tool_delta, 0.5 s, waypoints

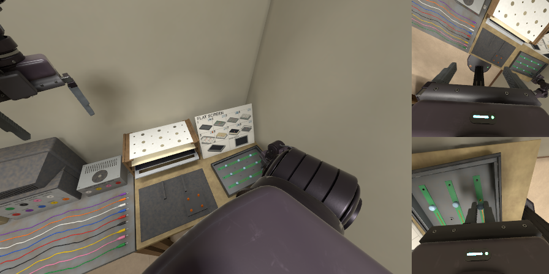R 367 769 441, 0 100 0, 35 0 -94, 15. L -331 202 237, 0 100 0, 73 0 68, 110. Base. Head -43 47. Camera 806, 0 73 68, 100 0 0

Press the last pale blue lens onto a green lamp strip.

R506500522500500500486 L500501500 B500500500 E500500
